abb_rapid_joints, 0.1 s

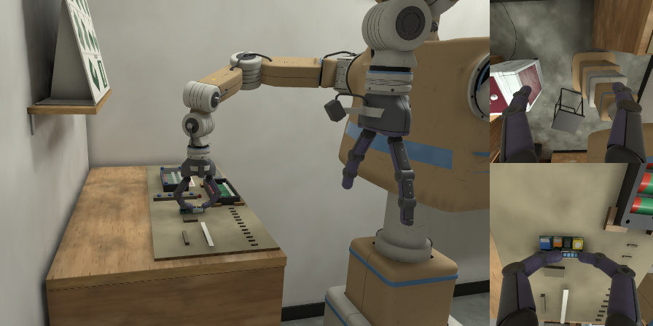R joints 94 26 -112 76 -70 7 -43, 454 -272 21, 0 0 -100, -100 -6 0, 22, tips 0 -21 130, 0 17 131. L joints 140 40 -112 135 -71 33 -86, 279 254 233, 0 0 -100, 0 -100 0, 126, tips 0 75 146, 0 -74 147. Torso joints 499. Base. Camera 611 721 413, -27 -93 -25, -96 27 4
T_ROB_R: MoveAbsJ [93.6,26.5,-112.4,76.0,-69.7,7.1,-43.0], vmax, fine, tool0;
T_ROB_R: g_MoveTo 21.5;
T_ROB_R: Set_thumb [0.0,-20.7,130.3];
T_ROB_R: Set_index [0.0,17.4,130.9];
T_ROB_L: MoveAbsJ [139.8,40.0,-111.7,135.5,-71.4,33.2,-86.1], vmax, fine, tool0;
T_ROB_L: g_MoveTo 126.1;
T_ROB_L: Set_thumb [0.0,74.6,146.0];
T_ROB_L: Set_index [0.0,-74.1,146.5];
Set_torso [499.5];
Set_base [0.0,0.0,0.0];

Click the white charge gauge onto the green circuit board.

T_ROB_R: MoveAbsJ [93.3,26.3,-112.5,75.6,-69.4,7.0,-43.2], vmax, fine, tool0;
T_ROB_R: g_MoveTo 6.6;
T_ROB_R: Set_thumb [0.0,-7.0,122.3];
T_ROB_R: Set_index [0.0,-3.1,118.6];
Set_base [0.0,0.1,0.0];
